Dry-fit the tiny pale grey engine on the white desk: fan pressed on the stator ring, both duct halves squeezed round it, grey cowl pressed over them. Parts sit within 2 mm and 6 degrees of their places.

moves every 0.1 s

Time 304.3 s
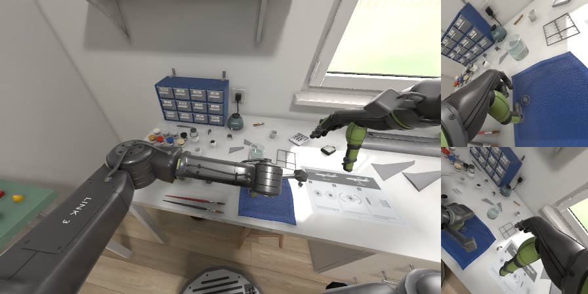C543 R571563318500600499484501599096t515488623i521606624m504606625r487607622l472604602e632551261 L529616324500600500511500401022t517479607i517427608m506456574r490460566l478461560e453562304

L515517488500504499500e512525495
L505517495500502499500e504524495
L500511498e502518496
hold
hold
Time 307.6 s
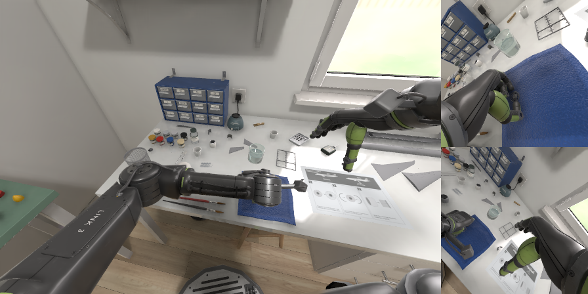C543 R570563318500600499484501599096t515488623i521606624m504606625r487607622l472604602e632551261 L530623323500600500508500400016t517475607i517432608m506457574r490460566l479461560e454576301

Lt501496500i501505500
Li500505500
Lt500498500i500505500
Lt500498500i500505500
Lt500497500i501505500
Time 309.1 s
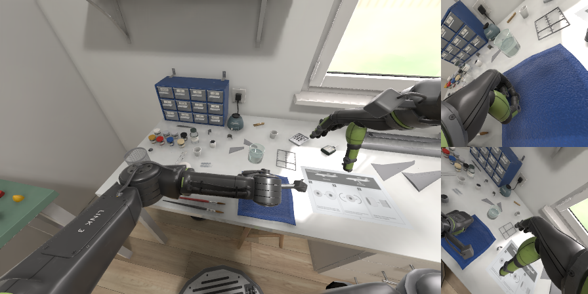C543 R570563318500600499484501599096t515488623i521606624m504606625r487607622l472604602e632551261 L530623323500600500508500400000t517463605i519450607m506456571r490460563l479461557e454576301

Lm500500497r500499498
Lt500498500i500502499l500499499
Lr499499499
Ll500500499
L499497499i500503498
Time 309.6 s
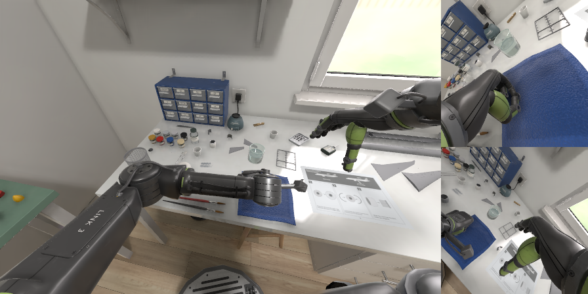C543 R570563318500600499484501599096t515488623i521606624m504606625r487607622l472604602e632551261 L530623323500600500508500400000t518463606i519450607m506456568r490459560l479460555e454576301

L499495500t500498499
L499494500
L499494500
hold
L500498499
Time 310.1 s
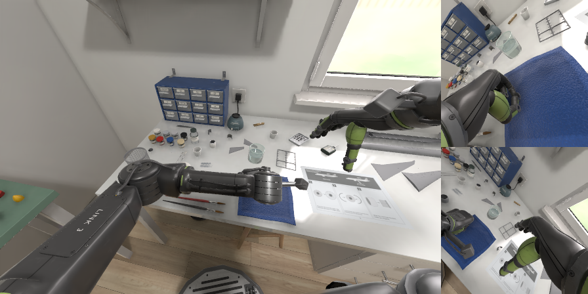C543 R570563318500600499484501599096t515488623i521606624m504606625r487607622l472604602e632551261 L530621324500600500508500400000t518463606i519450607m506456568r490459560l479460554e454575301

hold
hold
hold
L494497507
L489496514
L484496520
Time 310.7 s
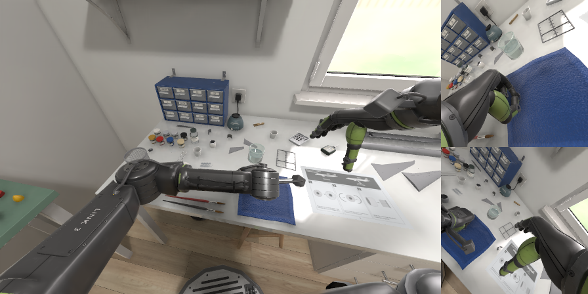C543 R570563318500600499484501599096t515488623i521606624m504606625r487607622l472604602e632551262 L528620326500600500508500400000t518463606i519450607m506456568r490459560l479460554e452575301

L482498524
L480499527e484494502
L480499527e484493502
L480499527
L480499527
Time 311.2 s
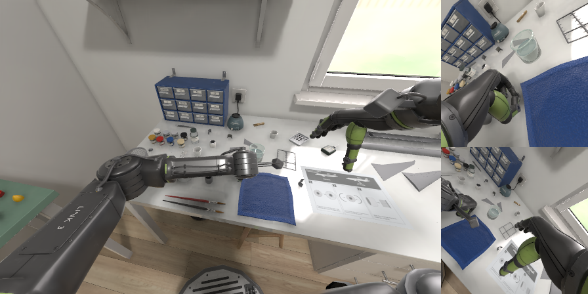C543 R571563318500600499484501599096t515488623i521606624m504606625r487607622l472604602e632551261 L518620341501600500508500400000t518463606i519450607m506456568r490459560l479460554e443572302

L480499527
L481500525
L482501523
L484503520500500501500
L487504517
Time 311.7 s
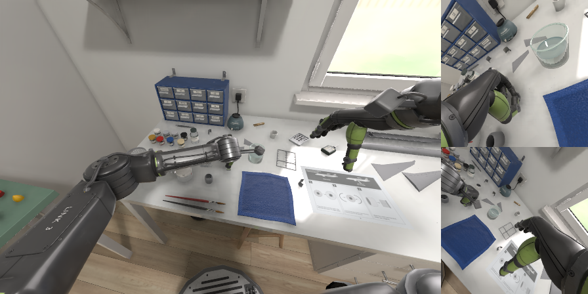C543 R571563318500600499484501599096t515488623i521606624m504606625r487607622l472604602e633551261 L508621354500600499508499400000t518463606i519450607m506456568r490459560l479460554e437572301

L490503513
L494501507
hold
L499499499
Le500496501
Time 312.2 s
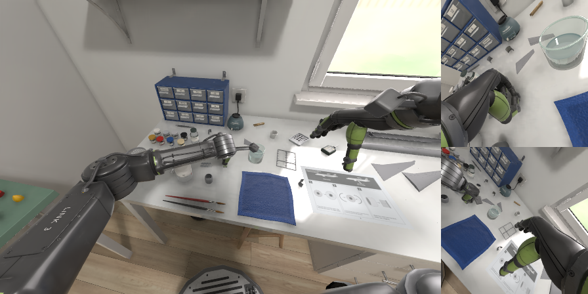C543 R571563318500600499484501599096t515488623i521606624m504606625r487607622l472604602e633551261 L505622358500600499508499400000t518463606i519450607m506456568r490459560l479460554e437572301

hold
hold
hold
hold
L500498499
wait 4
L499500499
L499501499
